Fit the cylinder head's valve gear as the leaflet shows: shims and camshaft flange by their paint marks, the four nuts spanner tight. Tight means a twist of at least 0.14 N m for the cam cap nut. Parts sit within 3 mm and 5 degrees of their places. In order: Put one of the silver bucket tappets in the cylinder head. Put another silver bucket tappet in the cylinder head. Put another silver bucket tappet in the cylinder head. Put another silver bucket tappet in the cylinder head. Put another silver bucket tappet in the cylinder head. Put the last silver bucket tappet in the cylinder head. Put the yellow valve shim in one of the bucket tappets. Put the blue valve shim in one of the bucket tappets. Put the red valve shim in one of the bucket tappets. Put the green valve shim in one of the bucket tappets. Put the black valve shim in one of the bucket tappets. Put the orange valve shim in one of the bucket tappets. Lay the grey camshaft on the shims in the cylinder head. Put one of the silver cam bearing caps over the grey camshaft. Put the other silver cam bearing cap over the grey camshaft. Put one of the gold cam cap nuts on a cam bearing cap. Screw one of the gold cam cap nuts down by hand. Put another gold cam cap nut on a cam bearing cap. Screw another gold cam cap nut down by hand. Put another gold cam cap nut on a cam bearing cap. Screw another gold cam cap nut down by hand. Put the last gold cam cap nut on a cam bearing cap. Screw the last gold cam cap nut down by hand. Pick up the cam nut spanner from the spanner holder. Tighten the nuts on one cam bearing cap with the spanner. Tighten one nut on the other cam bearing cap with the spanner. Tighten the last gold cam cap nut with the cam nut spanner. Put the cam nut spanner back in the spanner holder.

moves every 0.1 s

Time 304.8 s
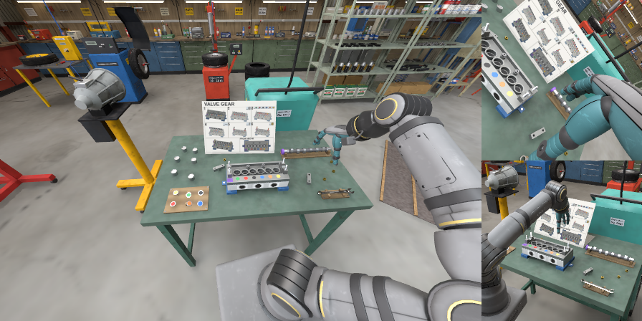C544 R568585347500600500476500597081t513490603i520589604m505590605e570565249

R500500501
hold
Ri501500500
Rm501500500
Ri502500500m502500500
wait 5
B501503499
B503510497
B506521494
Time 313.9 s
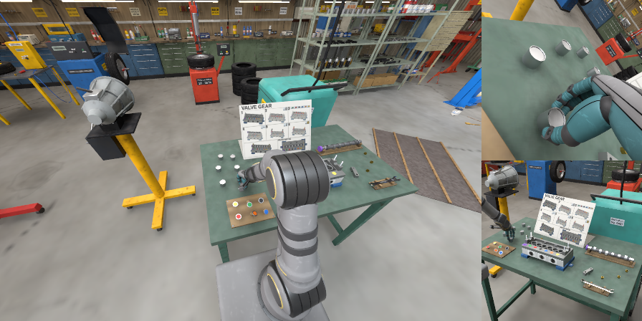C544 R503658369500600500452500587025t513519605i520556606m505556606e523555294

Rt501517495i499494498m500495497
Rt502518495i499492498m500493497
Rt502516496
Rm500492498
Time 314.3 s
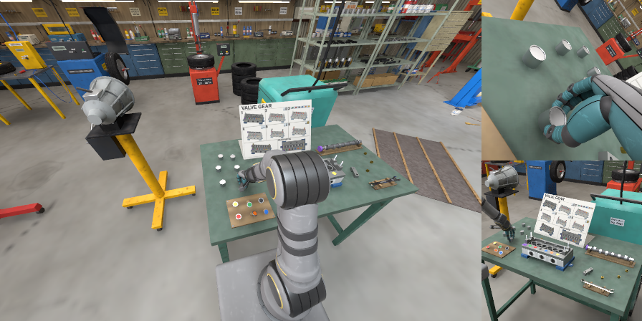C544 R503658369500600500452500587022t513522604i520557605m505557605e523555293

R501498501
R503490501
R508479502
R521467504500501501500
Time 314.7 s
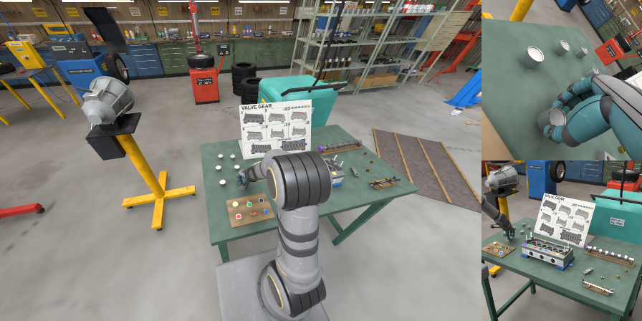C544 R503657369500600500452500587022t513522604i520556605m506557605e524554292

R536458506500502500500
R548452507499504500500
R554449508499504500500
R556449508499505500500
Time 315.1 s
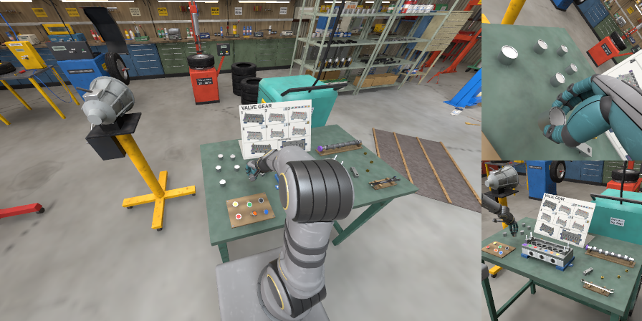C544 R515642371500600500454500589022t513522604i520556605m506557605e528551285

R557449509500505500500
R558449509500505500500
R559449509500504500500
R560451509499504499500
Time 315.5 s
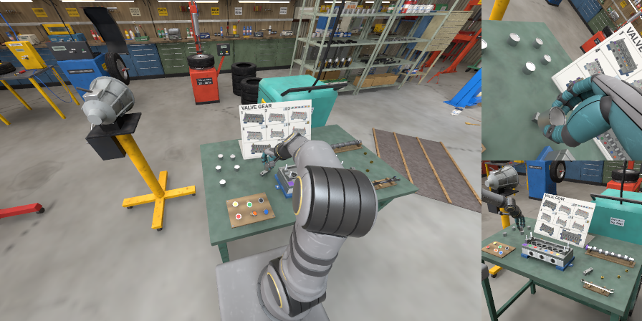C544 R532627374499600500458499591022t513522604i520556605m506557605e531550281

R562454509499504499500
R565460510500505499500
R568467511500505500500
R571478511500505500500
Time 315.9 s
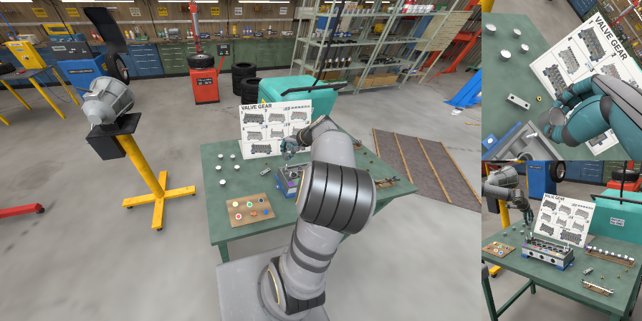C544 R552613377500600500463500593022t513522604i520556605m506557605e533551284

R573491511500505500500
R573505511500505500500e513518544
R573516511500505500500
R571526511500505500500
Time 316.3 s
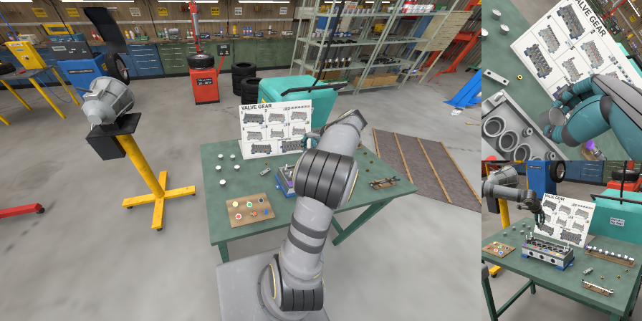C544 R574612380500600499467500595022t513522604i520556605m506557605e536556296

R569532511500505500500
R567536510501505500500
R563538509501504500500
R556535508501504499500t503515496m499492497
